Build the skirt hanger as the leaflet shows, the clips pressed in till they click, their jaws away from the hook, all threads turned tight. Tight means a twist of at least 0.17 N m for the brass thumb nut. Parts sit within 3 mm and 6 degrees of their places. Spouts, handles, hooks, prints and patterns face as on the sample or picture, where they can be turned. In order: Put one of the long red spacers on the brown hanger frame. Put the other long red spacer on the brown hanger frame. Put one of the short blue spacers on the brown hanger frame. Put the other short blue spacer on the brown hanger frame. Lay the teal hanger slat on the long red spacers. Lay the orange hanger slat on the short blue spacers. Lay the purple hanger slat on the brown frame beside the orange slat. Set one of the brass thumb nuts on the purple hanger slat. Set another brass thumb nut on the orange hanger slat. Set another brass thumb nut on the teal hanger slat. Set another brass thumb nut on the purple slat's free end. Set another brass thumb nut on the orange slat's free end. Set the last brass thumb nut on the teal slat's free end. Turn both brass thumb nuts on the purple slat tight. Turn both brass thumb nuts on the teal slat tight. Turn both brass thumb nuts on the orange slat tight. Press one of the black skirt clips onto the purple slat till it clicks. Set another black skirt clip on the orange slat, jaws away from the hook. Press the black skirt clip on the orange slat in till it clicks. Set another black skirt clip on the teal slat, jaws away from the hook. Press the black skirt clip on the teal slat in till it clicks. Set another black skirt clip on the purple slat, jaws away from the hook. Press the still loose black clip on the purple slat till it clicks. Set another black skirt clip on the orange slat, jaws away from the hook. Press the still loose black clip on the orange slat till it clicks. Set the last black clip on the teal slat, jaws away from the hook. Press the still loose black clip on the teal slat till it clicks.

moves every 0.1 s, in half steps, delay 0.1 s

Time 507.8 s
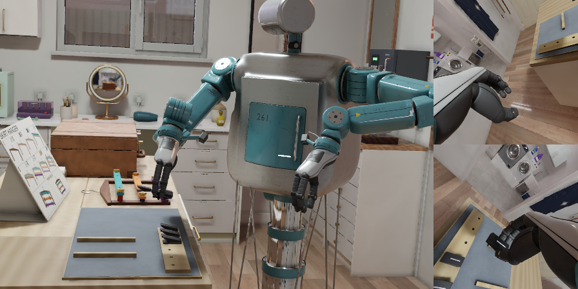C509 R467588627483598501489499401018t515530624i524563625m507563625e468567716 L559588603500600500559500581034t515478624i523428625m507428625e645524619

R448496590501494491500t502518494m499491496
R444500596501492491500t502517495m499491497
R443502598501492491500
R444500600501492491500t502519494
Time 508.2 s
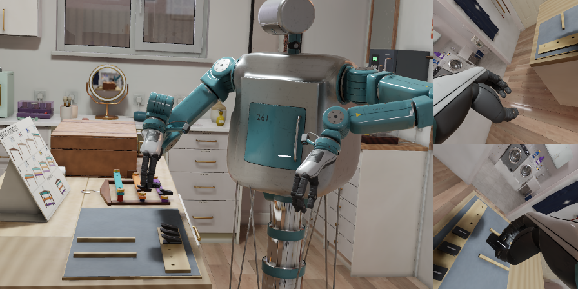C509 R457588646488599500494500400019t515530624i524563625m507563625e460569733 L559588603500600500559500581034t515478624i523428625m507428625e645524619

R444500600499492492500
R446502601500492494500
R451502602500492496500
R454500605500494496500
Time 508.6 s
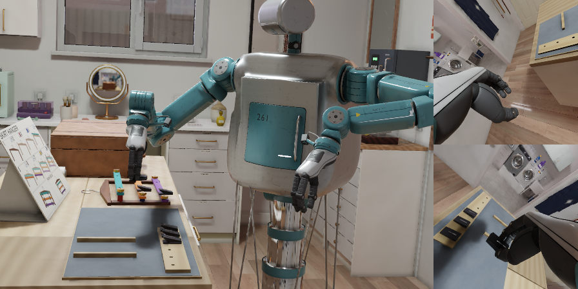C509 R446588667493600499500499400019t515530624i524563625m507563625e453567755 L559588603500600500559500581034t515478624i523428625m507428625e645524619

R457502606501494497500
R459502607499492498500
R464502608500492500500e514458606
R466500609501492502500e525462600
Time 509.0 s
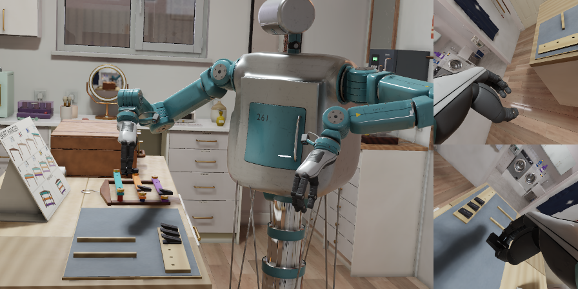C509 R437588689495600498506498400019t515530624i524563625m507563625e452560778 L559588603500600500559500581034t515478624i523428625m507428625e645524619

R471502609500492504500t503518494m499491496e538474590
R473502610500492506500e551492579
R478502611500494506500
R478502613501494508500t502520494i499490497m499490496
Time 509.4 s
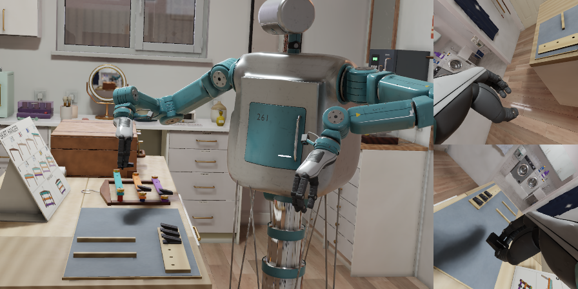C509 R431588712492600496512497401018t516529624i523563625m506563625e460555797 L559588603500600500559500581034t515478624i523428625m507428625e645524619

R481504614499494509500t502522493
R482504616499494509500i499489497
R482504616499494509500
R483506613501494508500t502521493m500490496
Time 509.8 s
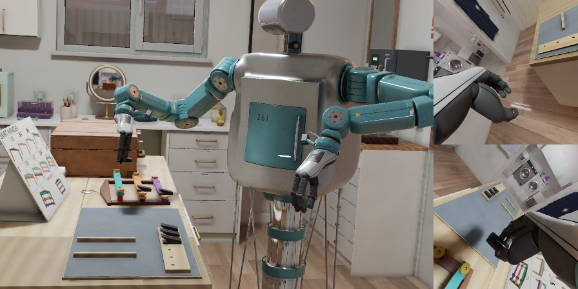C509 R426588735485599494517496401018t516530624i524563625m506563625e474559807 L559588603500600500559500581034t515478624i523428625m507428625e645524619

R485512602500494506500
R487522586500496506500t501519494i498490497m500491496
R491542561501498504500t501518494i498491497
R493558539501498502500m500491497
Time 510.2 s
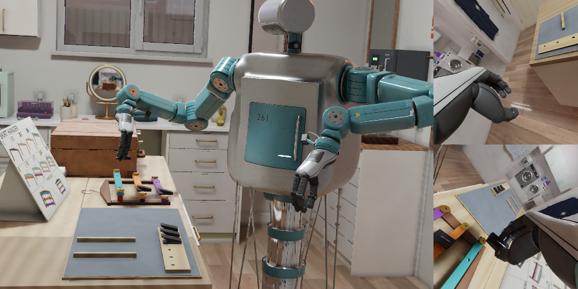C509 R423589753481598492520496402018t516530624i524563626m506563625e484560812 L559588603500600500559500581034t515478624i523428625m507428625e645524619

R497568520
R498566507
R500550500
R501532497
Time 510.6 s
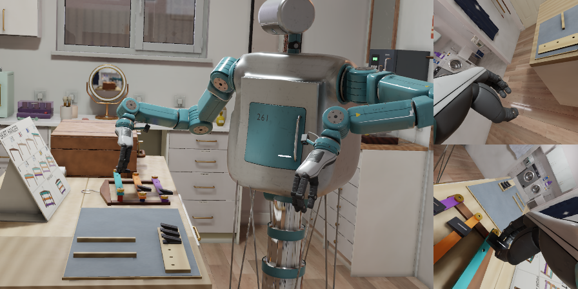C509 R422604758480598492522496402018t515530624i524563625m507563626e488564811 L559588603500600500559500581034t515478624i523428625m507428625e645524619

R502516499
hold
Rt502517495
hold
hold
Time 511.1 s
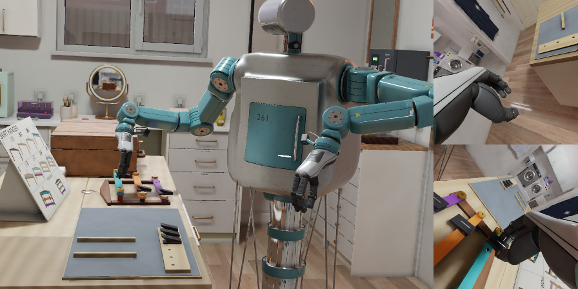C509 R423607758480598492521497402018t515530624i524563625m507563626e489565810 L559588603500600500559500581034t515478624i523428625m507428625e645524619

R500506500
R500514500498502501500t501517495i499492497m499492496
R500524500
R500530500499504503500i499492498m499492497
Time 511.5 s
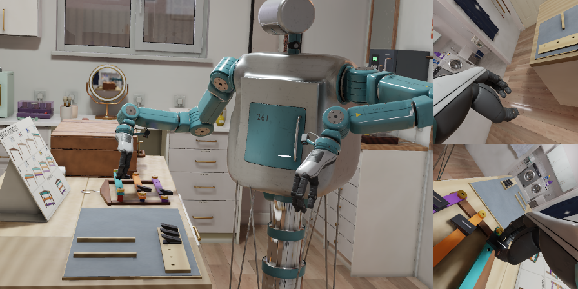C509 R423608758480598492521496402019t515529624i524563625m507563625e489565810 L559588603500600500559500581034t515478624i523428625m507428625e645524619

R500526500t502519494i499491498m499491497
R502518499t502522493i499489497m499490496
R500512500498500501500t502521493
R500510500t502519494i498490497
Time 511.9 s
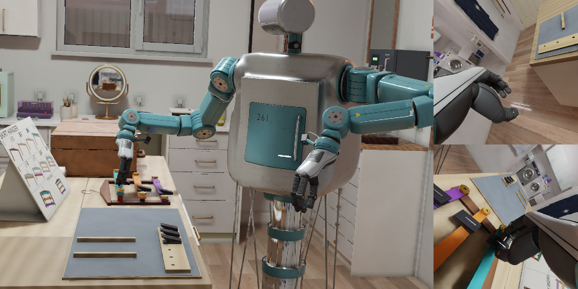C509 R423613758478597492519496402018t515530624i524563626m506563625e491567809 L559588603500600500559500581034t515478624i523428625m507428625e645524619

R500510500t501518494i498491497m500491496
R500508500t501517495
R500508500m500492497
Rt502518494
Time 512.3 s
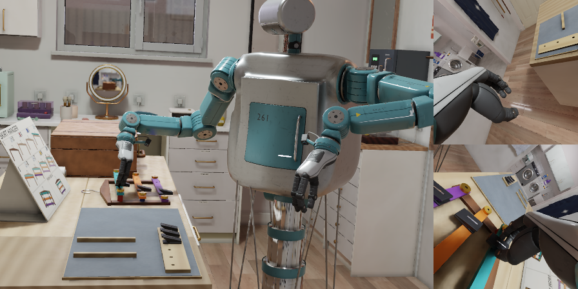C509 R423614758478597491519495402018t515529624i524563625m506563625e491568808 L559588603500600500559500581034t515478624i523428625m507428625e645524619

hold
Rt502520494i499491497m500491497
hold
R500502500t502522493i499490497m499490496
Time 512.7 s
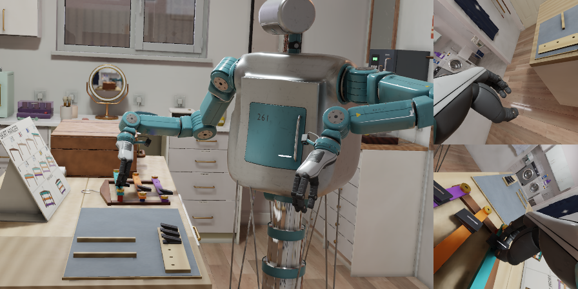C509 R423614758478597491519495402018t515529624i524563625m506563625e491568808 L559588603500600500559500581034t515478624i523428625m507428625e645524619

R500492500t502521493m499490496
R500482500
R500470500
R501466502
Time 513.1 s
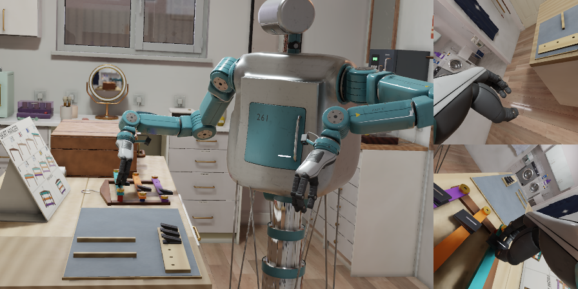C509 R423613758478597491519495402018t515529624i524563625m506563625e491568809 L559588603500600500559500581034t515478624i523428625m507428625e645524619

R500470500t502520494m500491496
R498480501
R500490500
hold
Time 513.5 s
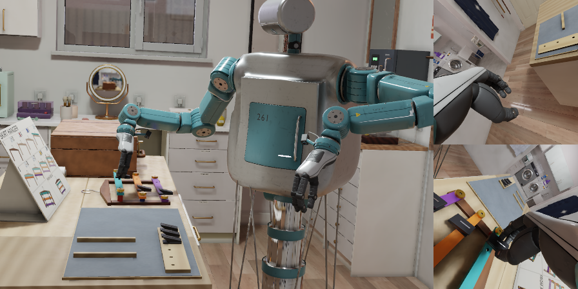C509 R422607758478597491519495402018t515529624i524563625m507563625e490566810 L559588603500600500559500581034t515478624i523428625m507428625e645524619

hold
Rt502518494i498491497
Rm499491497
R500506500t502518495
